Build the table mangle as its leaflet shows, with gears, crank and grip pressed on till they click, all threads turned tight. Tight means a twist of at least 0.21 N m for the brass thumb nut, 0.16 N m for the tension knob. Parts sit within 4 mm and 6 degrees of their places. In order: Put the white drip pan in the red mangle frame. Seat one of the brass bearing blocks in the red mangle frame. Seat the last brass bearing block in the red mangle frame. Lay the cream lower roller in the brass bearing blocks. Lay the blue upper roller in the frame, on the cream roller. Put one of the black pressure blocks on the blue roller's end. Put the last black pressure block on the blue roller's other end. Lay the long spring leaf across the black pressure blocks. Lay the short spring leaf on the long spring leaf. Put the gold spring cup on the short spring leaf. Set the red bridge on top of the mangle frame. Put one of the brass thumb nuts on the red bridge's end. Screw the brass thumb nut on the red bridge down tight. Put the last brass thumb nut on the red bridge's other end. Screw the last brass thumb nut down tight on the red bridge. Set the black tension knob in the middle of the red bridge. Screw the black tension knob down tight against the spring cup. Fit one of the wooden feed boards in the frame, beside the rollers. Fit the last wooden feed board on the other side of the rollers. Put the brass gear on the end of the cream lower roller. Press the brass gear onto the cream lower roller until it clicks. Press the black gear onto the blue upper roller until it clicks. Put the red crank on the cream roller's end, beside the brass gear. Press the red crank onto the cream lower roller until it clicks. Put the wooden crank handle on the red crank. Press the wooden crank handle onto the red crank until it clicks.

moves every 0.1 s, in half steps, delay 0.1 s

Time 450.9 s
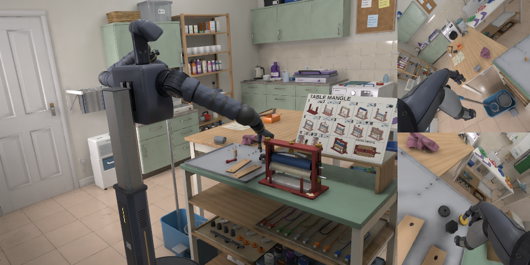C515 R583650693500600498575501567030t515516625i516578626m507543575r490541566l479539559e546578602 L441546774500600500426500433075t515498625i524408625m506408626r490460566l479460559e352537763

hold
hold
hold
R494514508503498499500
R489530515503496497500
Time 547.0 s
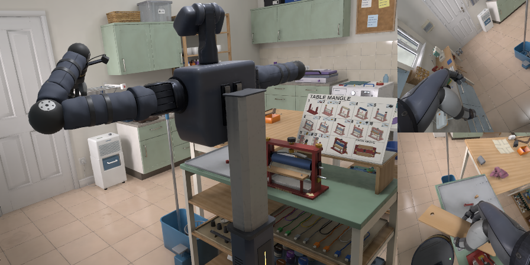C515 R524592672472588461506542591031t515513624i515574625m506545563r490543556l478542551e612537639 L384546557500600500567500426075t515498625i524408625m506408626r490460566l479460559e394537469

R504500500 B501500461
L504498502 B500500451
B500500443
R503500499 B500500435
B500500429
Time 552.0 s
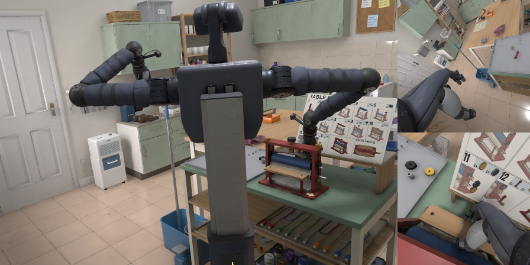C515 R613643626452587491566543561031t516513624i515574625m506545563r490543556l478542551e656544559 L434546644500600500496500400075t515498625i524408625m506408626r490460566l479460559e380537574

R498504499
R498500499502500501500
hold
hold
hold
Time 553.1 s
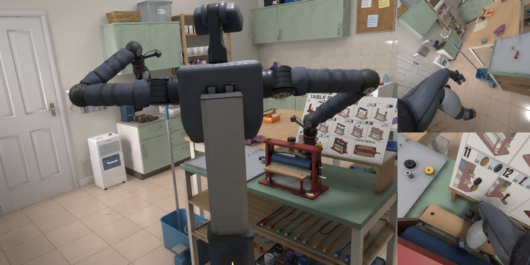C515 R613645626451587492566543562031t516513624i515574625m506545563r490543556l478542551e655545560 L434546644500600500496500400075t515498625i524408625m506408626r490460566l479460559e380537574

R498506499502500494500
R501504498504500495500
hold
R502502501
hold
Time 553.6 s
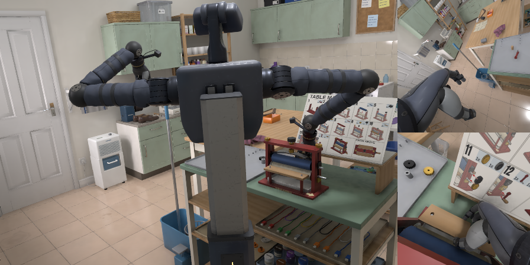C515 R613647626453588494567540563032t516512625i515573625m506545563r490543556l478542551e655546560 L434546644500600500496500400075t515498625i524408625m506408626r490460566l479460559e380537574

hold
R502500501
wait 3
Rt500515498i502487498
Rt500503500i500498500
Rt500499500i500501500
Rt500498500i500502500
Rt500497500i500503500
Rt500497500i500507500m500500502r500499501l500499501
Rt499498500i500507500m500499506r500497503
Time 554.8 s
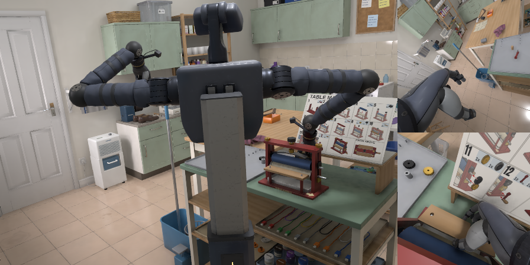C515 R614647626454588494567540563037t516508625i515576625m506545563r490543556l478542551e655546560 L434546644500600500496500400075t515498625i524408625m506408626r490460566l479460559e380537574

R498500499t499501500m500498507r500498506l501498505
R498498499t499502500m500499507l501499504
R500492500t499502500m500500505r500500503
R502488501t500502500r500500502l500500502
R502486501t500502500r500500502
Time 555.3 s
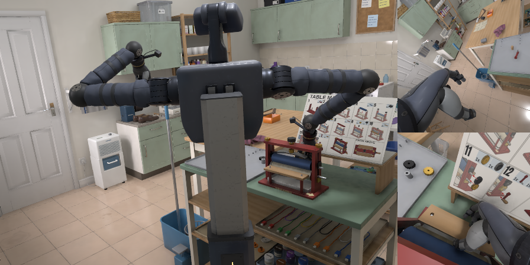C515 R614646626454588493567540563039t515509625i515582625m506543572r490540562l479540555e655545560 L434546644500600500496500400075t515498625i524408625m506408626r490460566l479460559e380537574

R502486501m500500501r500500502l500500502
Rr500500502l500500502
Rr500500502
Rl500500502
hold
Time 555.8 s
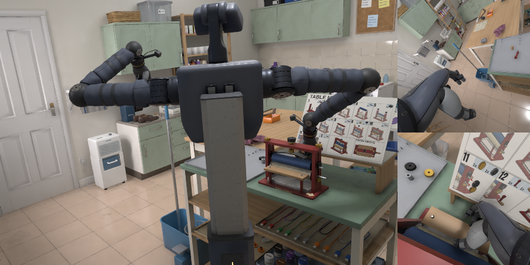C515 R614644626454588494567540563037t515511625i515582625m506543574r490540565l478539559e656544558 L434546644500600500496500400075t515498625i524408625m506408626r490460566l479460559e380537574

R501492503l501500501
R507474505
R511454509
R514440513
R515436515
R515438515
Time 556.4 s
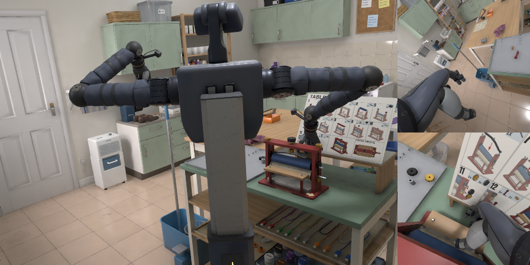C515 R616635628454588494567540563037t515511625i515582625m506543574r490540566l479539560e656541555 L434546644500600500496500400075t515498625i524408625m506408626r490460566l479460559e380537574

R512452512
R507476505
R504492502
hold
hold
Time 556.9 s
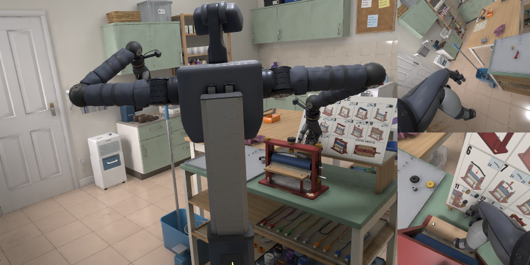C515 R618625630454588493567540563037t515511625i515582625m506543574r490540566l479539560e656539551 L434546644500600500496500400075t515498625i524408625m506408626r490460566l479460559e380537574

hold
R498472510
R498442521
R499420528
R498410530
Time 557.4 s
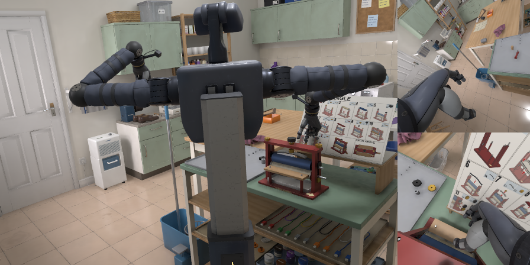C515 R618617633454588494567540563037t515511625i515582625m506543574r490540566l479539560e656539550 L434546644500600500496500400075t515498625i524408625m506408626r490460566l479460559e380537574

R497406532
R497406532
R499404532
R498404534
R497406533
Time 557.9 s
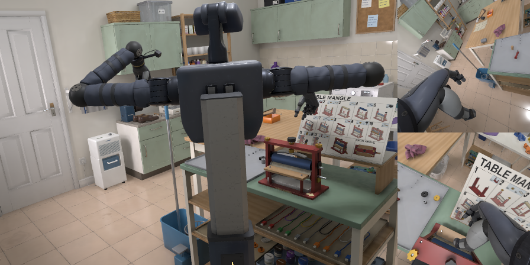C515 R618591642454588494567540563037t515511625i515582625m506543574r490540566l479539560e656538553 L434546644500600500496500400075t515498625i524408625m506408626r490460566l479460559e380537574

R497406532
R497406532
R497408532e495488552 Le500502500
R499420528e491484546
R499440522
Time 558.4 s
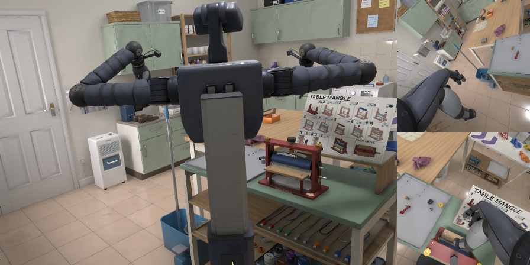C515 R617565650454588494567540563037t515511625i515582625m506543574r490540566l479539560e655537566 L434546644500600500496500400075t515498625i524408625m506408626r490460566l479460559e380537574

R498468510
hold
hold
hold
hold
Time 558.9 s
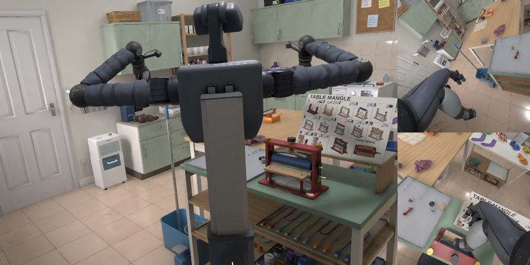C515 R617560652454588493567540563037t515511625i515582625m506543574r490540566l479539560e654536571 L434546644500600500496500400075t515498625i524408625m506408626r490460566l479460559e380538574

hold
R497500501499500502500
R490500502501502507500
R480500502503504514500
R469498502503506523500
R459496504504510532500
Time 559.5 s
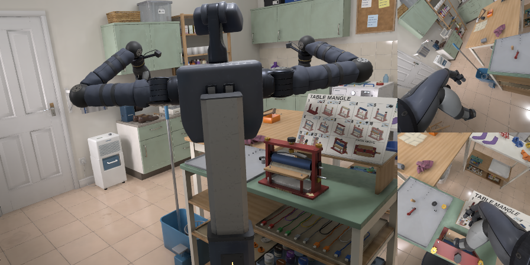C515 R614560653449586495566543562037t515511625i515582625m506543574r490540566l479539560e654536570 L434546644500600500496500400075t515498625i524408625m506408626r490460566l479460559e380538574

R450492505503514538500
R444486504502518546500
R437478504500522556500
R435468505496528566500
R435456505491532572500
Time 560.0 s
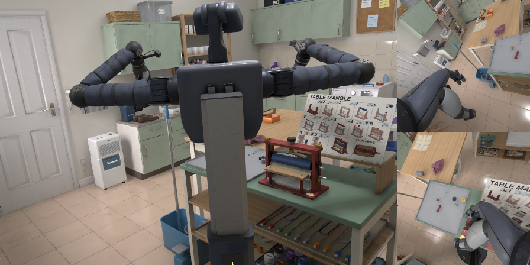C515 R599556654420560505553566554037t515511625i515582625m506543574r490540566l479539560e655537567 L434546644500600500496500400075t515498625i524408625m506408626r490460566l479460559e380538574

R441446505486534579500
R450436509478538586500
R464428513471542592500
R481424518464544598500
R501424522457546601500
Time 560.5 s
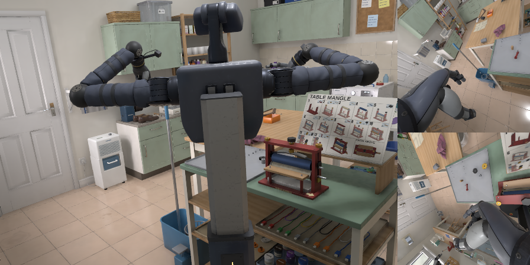C515 R584538657406494533504596528037t515511625i515582625m506543574r490540566l479539560e656538561 L434546644500600500496500400075t515498625i524408625m506408626r490460566l479460559e380538574

R521430527451546605500
R541442531445546609500
R556458533441544612500
R566476535439544611500
R573498533437542612500
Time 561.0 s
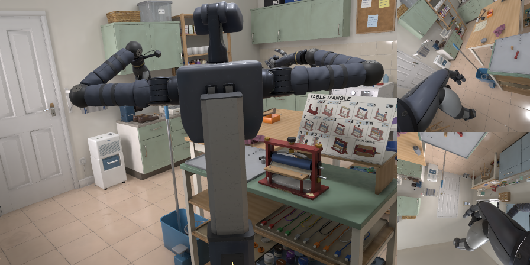C515 R593519667462454580424565501037t515511625i515582625m506543574r490540566l479539560e656537554 L434546644500600500496500400075t515498625i524408625m506408626r490460566l479460559e380538574

R571518528437540612500
R567542522436540608500
R558558512438538604500
R549572502438538599500
R539580491441540592500
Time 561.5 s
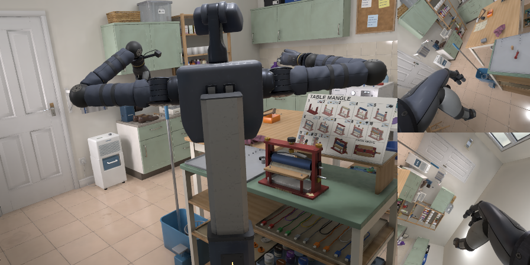C515 R613529674523508597406475524037t515511625i515582625m506543574r490540566l479539560e656536549 L434546644500600500496500400075t515498625i524408625m506408626r490460566l479460559e380538574

R528590481442540584500
R517590470445538578500
R509586463448538571500
R502580460452536560500
R497572457456532551500
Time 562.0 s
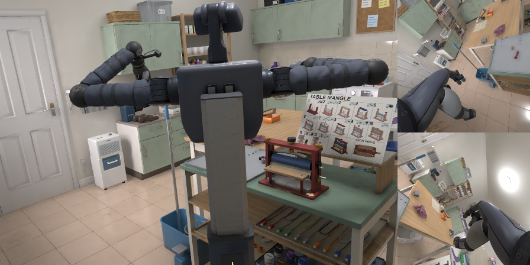C515 R620555667521574564460447574037t515511625i515582625m506543574r490540566l479539560e656535547 L434546644500600500496500400075t515498625i524408625m506408626r490460566l479460559e380538574

R493562456460530544500
R491550459465526535500
R491538466471520527500
R493530471476516520500
R495520481483512514500
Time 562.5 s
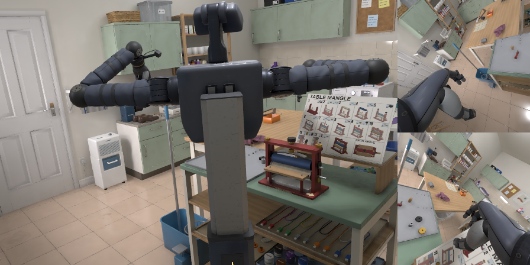C515 R618571655500595531499469595037t515511625i515582625m506543574r490540566l479539560e655535545 L434546644500600500496500400075t515498625i524408625m506408626r490460566l479460559e380538574

R496510489492506508500
hold
hold
R499504502498500499500
R496530515497506501500
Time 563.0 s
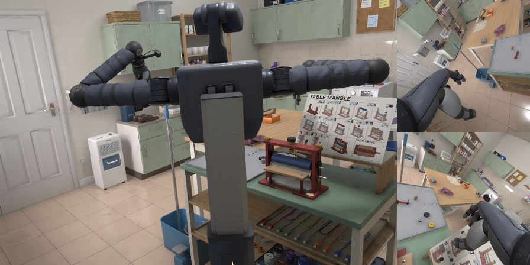C515 R617574652495597524506476597037t515511625i515582625m506543574r490540566l479539560e655535545 L434546644500600500496500400075t515498625i524408625m506408626r490460566l479460559e380538574

R490558533497510501500
R485580546496516500500
R482592553491522501500
R481598555491526501500
R481596555491528501500
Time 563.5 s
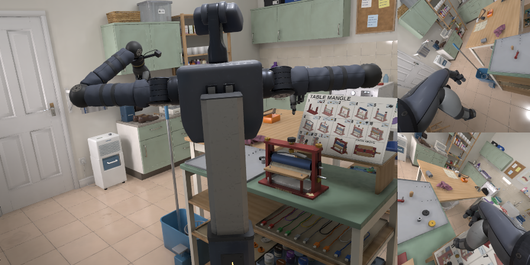C515 R614590661497598519518481597037t515511625i515582625m506543574r490540566l479539560e656541560 L434546644500600500496500400075t515498625i524408625m506408626r490460566l479460559e380538574

R483596554491530501500
R483594556491530501500
R483596556491528501500
R483596556491528501500
R482594557491528501500
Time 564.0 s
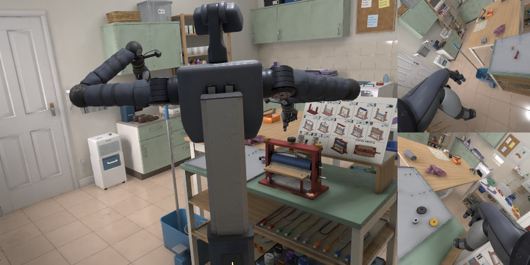C515 R609617675500599511543490590037t515511625i515582625m506543574r490540566l479539560e648558584 L434546644500600500496500400075t515498625i524408625m506408626r490460566l479460559e380538574

R482594557491528501500e437554575
R483594556491528501500e430550572 Le500494496
R482594553494526499500e424550565
R486588544496522500500
R489578535496518500500
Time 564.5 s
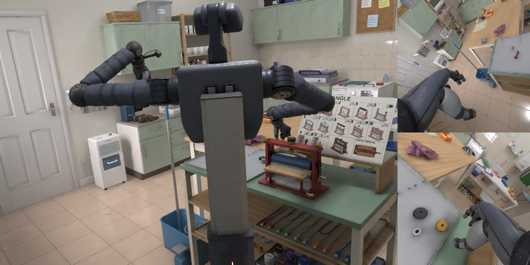C515 R604643690500600502565498576037t515511625i515582625m506543574r490540566l479539560e630573604 L434546644499600500496500400075t515498625i524408625m506408626r490460566l479460559e380537574

R492568523497512501500
R496556514498508499500
R499534506
hold
hold
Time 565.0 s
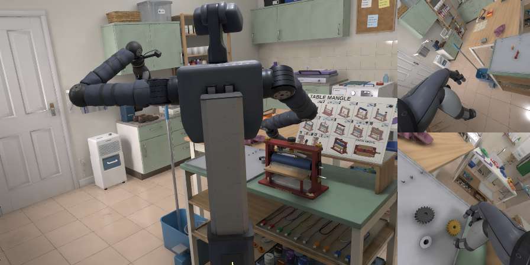C515 R602659696500600499572501569037t515511625i515582625m506543574r490540566l479539560e616581610 L434546644500600500496500400075t515498625i524408625m506408626r490460566l479460559e380537574

hold
hold
hold
R500516504502502501500
R501532507
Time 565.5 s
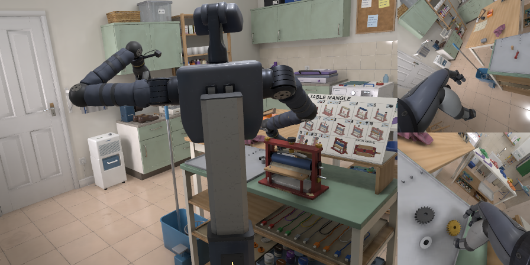C515 R602660696500600500572500569037t515511625i515582625m506543574r490540566l479539560e616581610 L434546644500600500496500400075t515498625i524408625m506408626r490460566l479460559e380537574

R500538504
R501534503
R499528502
R500518500
R500508500
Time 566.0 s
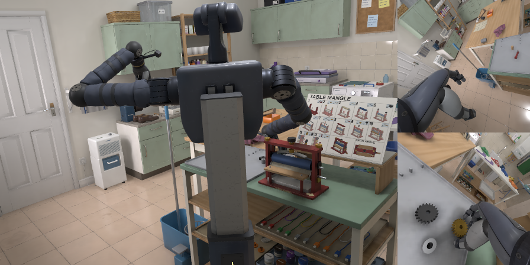C515 R602668697500600500573500569037t515511625i515582625m506543574r490540566l479539560e610585611 L434546644500600500496500400075t515498625i524408625m506408626r490460566l479460559e380537574

hold
hold
Rt500504500i500496500
Ri500495500
Rt500504500i500495500
Rt500504500i500495500
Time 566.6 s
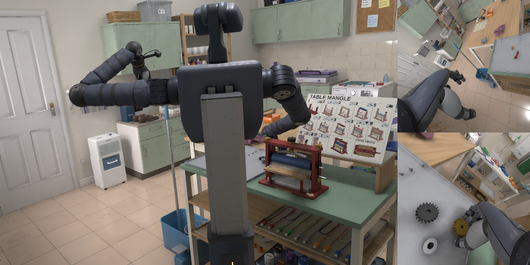C515 R602669697500600500573500569032t515514625i515578625m506543574r490540566l479539560e610585612 L434546644500600500496500400075t515498625i524408625m506408626r490460566l479460559e380537574

Rt500504500i500495500
Rt500504500i500495500
Rt500504500i500495500
Rt500504500i500498500
Rt500505500i500501500
Rt500507499i501493499l500500499
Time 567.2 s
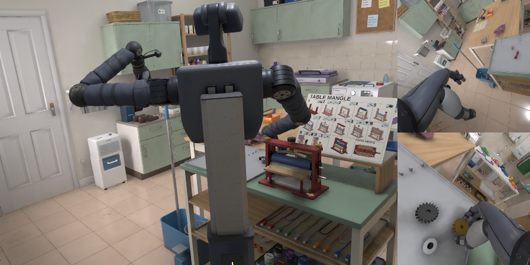C515 R602669697500600500573500569024t515519625i515573626m506543574r490540566l479539560e610585612 L434546644500600500496500400075t515498625i524408625m506408626r490460566l479460559e380537574

Rt501513497i502484497m500500497r500500497l500500497
Rt502519495i503477494
Ri502479494m500500497r500500497
Rt501521495i502479494m500500497r500500497l501501498
R498500499m500500497l501501498
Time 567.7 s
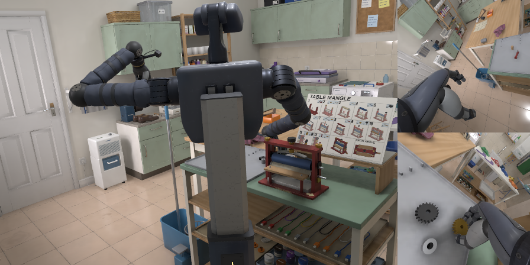C515 R602669697500600500573500569022t515521624i515571625m506543571r490540563l479540557e610585612 L434546644500600500496500400075t515498625i524408625m506408626r490460566l479460559e380537574

Rm500500497r500500497l501501498
Rt502521495m500500497r500500497l500500498
hold
Rm500500497r500501497l500500498e498508495
Re493520486
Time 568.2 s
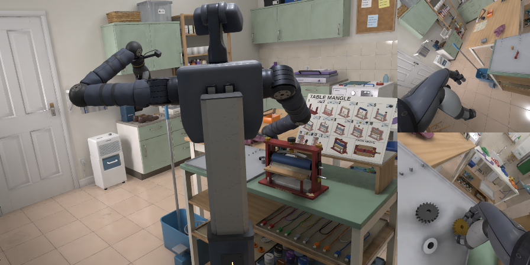C515 R602669697500600500573500569022t515521624i515571625m506543566r490540559l479540553e609585612 L434546644500600500496500400075t515498625i524408625m506408626r490460566l479460559e380537574

Re488528482
Rm500501498r500501499l500501499e486528481
Re484528482
Re482528481
Rm500501500r499502499e481528483
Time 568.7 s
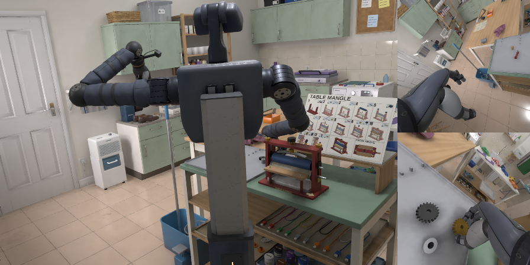C515 R602669697500600500573500569022t515521624i515571625m506544563r490541556l478542552e606592607 L434546644500600500496500400075t515498625i524408625m506408626r490460566l479460559e380537574

Re478528484
Re474526484
R487514490e469530482
R504494502501500498500 L496500500 B500500500
R502494501
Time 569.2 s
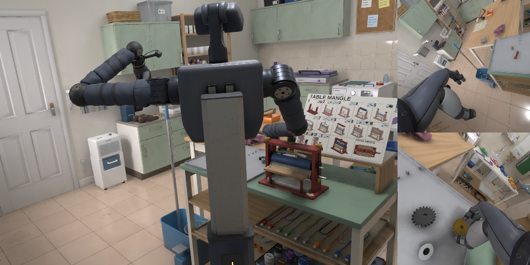C515 R604667699500600501573499568022t515521624i515571625m506545563r490543556l478542551e603596605 L435547644500600500496500400075t515498625i524408625m506408626r490460566l479460559e380537574

hold
hold
hold
hold
Re509484508
R500500500e520474515
